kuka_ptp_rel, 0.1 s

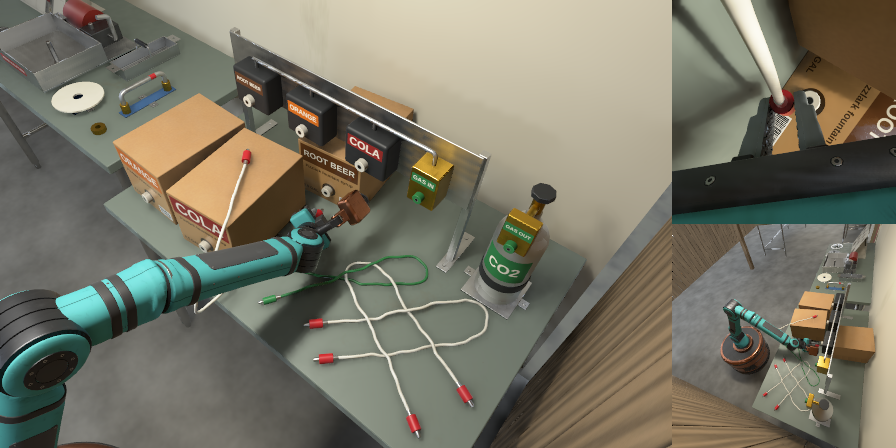R joints 1 24 98 83 34 -51, 985 110 809, 68 54 -49, -7 72 69, 21. Base. Camera 434 -511 1800, 45 44 -78, 71 -70 1

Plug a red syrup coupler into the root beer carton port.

PTP_REL {A1 -0.51, A2 0.29, A3 0.19, A4 2.47, A5 0.43, A6 -1.92}
GRIP(0.0)
